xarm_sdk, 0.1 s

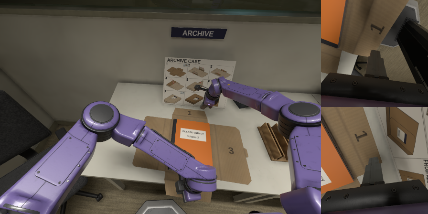R 654 -285 67, 18 11 -98, 93 -35 13, 0. L 218 -90 64, -3 20 -98, -100 -9 1, 0. Base. Head -2 50. Camera 127 -4 717, 64 -3 -77, -4 -100 0
right.set_servo_cartesian([653.5, -285.1, 67.0, 172.3, -9.6, 70.6])
right.set_gripper_position(0)
left.set_servo_cartesian([217.5, -89.9, 63.9, 179.4, 11.8, -85.2])
left.set_gripper_position(0)
base.move(0.0, 0.0, 0.0)
head.move(-2.4, 50.4)

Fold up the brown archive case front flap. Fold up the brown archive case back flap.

right.set_servo_cartesian([694.5, -276.7, 38.8, 167.3, -2.5, 81.6])
right.set_gripper_position(2)
left.set_servo_cartesian([184.7, -100.2, 39.9, 170.6, -0.9, -97.1])
left.set_gripper_position(1)
